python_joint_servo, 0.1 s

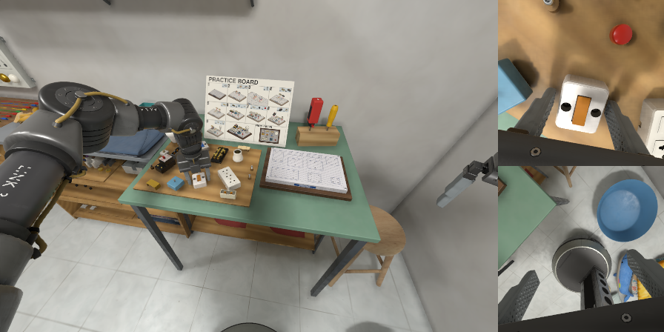R joints 167 60 -135 139 -84 41 -163, 310 -400 291, 0 0 -100, -64 -76 0, 110. L joints 99 13 -125 66 -62 21 -17, 637 205 25, 0 0 -100, 30 -95 0, 62. Torso joints 673. Base. Head 1 43. Camera 133 1 574, 73 1 -69, 1 -100 0
right.servo_j([2.917, 1.050, -2.352, 2.431, -1.467, 0.714, -2.846])
right.gripper.move(0.110)
left.servo_j([1.721, 0.226, -2.186, 1.153, -1.086, 0.358, -0.291])
left.gripper.move(0.062)
torso.move(0.673)
base.move(0.000, 0.000, 0.000)
head.move(0.015, 0.755)

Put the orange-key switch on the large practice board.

right.servo_j([2.916, 1.050, -2.352, 2.431, -1.466, 0.714, -2.845])
left.servo_j([1.720, 0.223, -2.186, 1.149, -1.086, 0.360, -0.291])
left.gripper.move(0.022)
